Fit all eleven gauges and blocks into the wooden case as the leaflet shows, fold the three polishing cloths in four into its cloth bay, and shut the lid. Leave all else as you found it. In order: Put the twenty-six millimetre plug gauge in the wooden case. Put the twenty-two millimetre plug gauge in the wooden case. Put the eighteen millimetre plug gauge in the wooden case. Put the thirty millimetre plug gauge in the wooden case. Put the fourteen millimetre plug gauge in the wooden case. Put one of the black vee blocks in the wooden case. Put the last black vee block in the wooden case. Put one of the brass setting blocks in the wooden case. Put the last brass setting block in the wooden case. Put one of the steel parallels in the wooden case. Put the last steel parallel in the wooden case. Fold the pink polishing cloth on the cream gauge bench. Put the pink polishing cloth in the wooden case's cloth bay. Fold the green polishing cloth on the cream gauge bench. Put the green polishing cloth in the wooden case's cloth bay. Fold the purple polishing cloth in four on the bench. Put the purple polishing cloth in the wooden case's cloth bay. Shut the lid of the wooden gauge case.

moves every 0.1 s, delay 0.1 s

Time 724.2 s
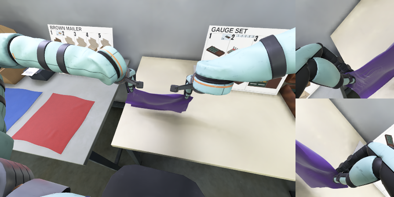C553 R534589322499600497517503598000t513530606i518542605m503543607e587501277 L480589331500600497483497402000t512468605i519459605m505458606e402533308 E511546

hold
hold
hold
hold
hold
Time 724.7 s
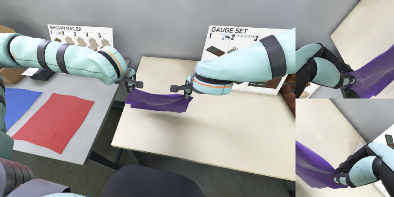C553 R534589322499600497517503598000t513530606i518542605m503543607e587501277 L480589331500600497483497402000t512468605i519459605m505458606e402532308 E511546

hold
hold
hold
hold
hold
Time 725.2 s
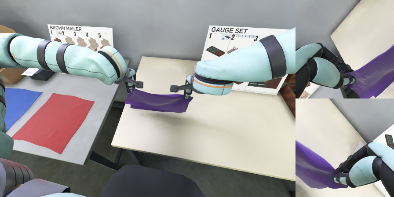C553 R534589322499600497517503598000t513530606i518542605m503543607e587501277 L480589331500600497483497402000t512468605i519459605m505458606e402532308 E511546

hold
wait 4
R503502499 L503502499
R505505499499500500500 L505506499499500501500
R507508499e503504502 L507509500
R509510501499500501500e503507503 L508511502499500500500
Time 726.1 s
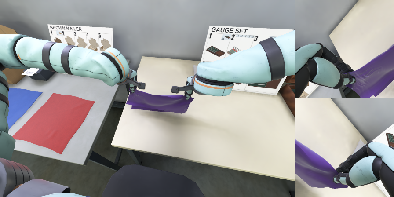C553 R535591322499600496517504598000t513530606i518542605m503543607e587502277 L481591331499600496483496402000t512468605i519459605m505458606e403533309 E511546

R508511505498500501500 L507511506498500500500
R506510509 L506510509
R504509513498500500500 L504509513499500500500
R504509516 L503508516498500500500
R503509516499500500500 L503508516498500500500
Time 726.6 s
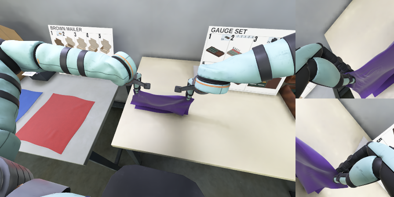C552 R538597327499600492517508598000t513530606i518542605m503543607e588506280 L484598336499600493483493402000t512468605i519459605m505458606e407538312 E511546

R503509515498500501500 L503509515499500501500
R503510515 L503510514499500501500
R504511514499500500500 L503511514499500500500
R503511513499500500500 L503511514499500500500
R502512513 L503512513499500500500
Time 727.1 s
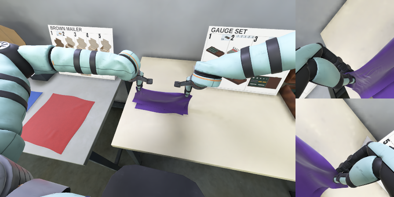C552 R540604335498599489517511598000t513530606i518542605m503543607e587512284 L486604345497599489483489402000t512468605i519459605m505458606e410543313 E511546

R503512513499500501500 L503512513499500500500
R503512513 L502512513499500500500
R503512513499500500500 L502511513499500500500
R503512514499500500500 L503511513499500500500
R503512513499500500500 L503512513499500500500
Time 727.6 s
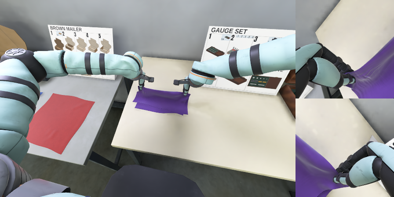C552 R541611343497599486517514597000t513530606i518542605m503542607e585519287 L487611353497599486483486402000t512468605i519459605m505458606e413548315 E511546

R503512513499500500500 L503512514499500500500
R503512513499500500500 L503512514499500500500
R502512513499500501500 L502512513499500500500
R502511514499500501500 L502511513
R503511513 L503511513499500500500
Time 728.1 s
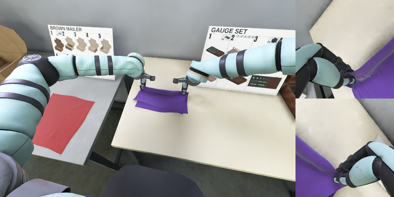C552 R542619351497599483517517597000t513530606i518542605m503542607e583527291 L489619361497599483483483403000t512468605i519459605m505458606e418554316 E511546

R503509511 L502509511
R502507509 L502506509
R502504507 L502504507
R501502504 L501502504
R501500502 L500501501
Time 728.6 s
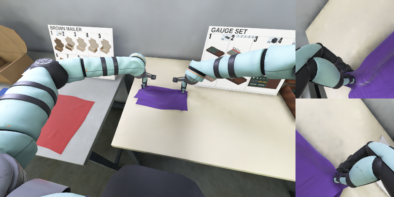C552 R544624357497598483517518597000t513530606i518542605m503543607e580534293 L490623367497598482483482403000t512468605i519459605m505458606e423557317 E511546

hold
R500499499
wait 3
Lt504468483i496520489m500511493
Lt502482492i498506496m499502496
Lt501500498i499493499m499491499
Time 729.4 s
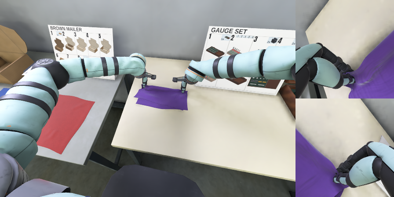C552 R544624358497598483517517597000t513530606i518542605m503543607e580535294 L490624367497598483483482403000t512468605i519459605m503458606e423558317 E511546

Lt501508500i500487501m501488500
Lt502510500i500489499m501489500
L500498499t501510501i500491500
Lt500504500i500497500m500498500
Lt500501500i500500501
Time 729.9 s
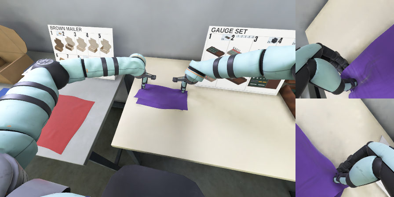C552 R544624358497598483517517597000t513530606i518542605m503543607e580535293 L490624367497598483483482403018t513475604i518445605m504445605e423558317 E511546

Lt500505500i500496500m500495500
Lt500506500i500495500m500494500
hold
hold
hold
hold
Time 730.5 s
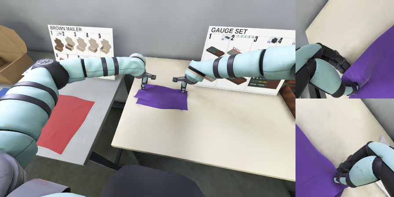C552 R544624358497598483517517597000t513530606i518542605m503543607e580535293 L490624367497598483483482403029t513481604i518440605m503439605e423558317 E511546

L500497499501500500500
L500494499502500500500
L500490498502500500500
L500487498503500500500
L499487498504500499500
L498487497504500499500
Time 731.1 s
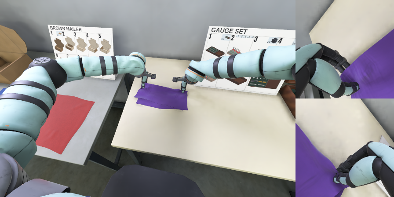C552 R544624358497598483517517597000t513530606i518542605m503543607e580535293 L490621367497599486483486403029t513481604i518440605m503439605e422556317 E511546

L496489494505500499500
L493492491507500499500
L490496489508500499500
L489498488508500499500
L489499487509500498500
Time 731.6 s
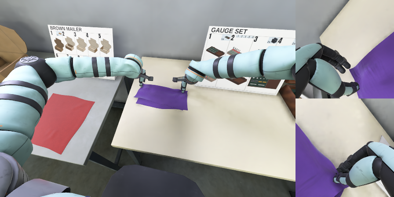C552 R544624358497598483517517597000t513530606i518542605m503543607e580535293 L487616364499600497483497402029t513482604i518440605m503439605e415555315 E511546

L489501487509500498500
L491503488508500499500e488504494
L492505488507500499500
L493507489507500499500
L494509490507500499500
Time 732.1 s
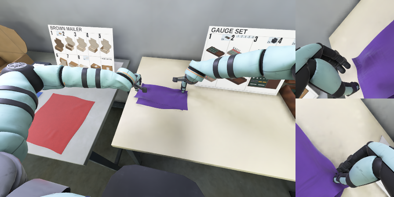C552 R544624358497598483517517597000t513530606i518542605m503543607e580535293 L481618359502599513483514402029t513482604i518440605m503439605e407557311 E511546

L496510492505500499500
L498509496
L500507498501500500500
L501505499
L500503499
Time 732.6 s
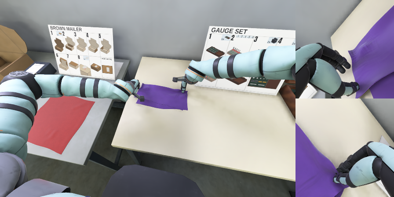C552 R544624358497598483517517597000t513530606i518542605m503543607e580535293 L479623356503598521483521404029t513482604i518440605m503439605e404562309 E511546

hold
L500501499
Lt500502501
Lt500503501
L501501499
L501502499
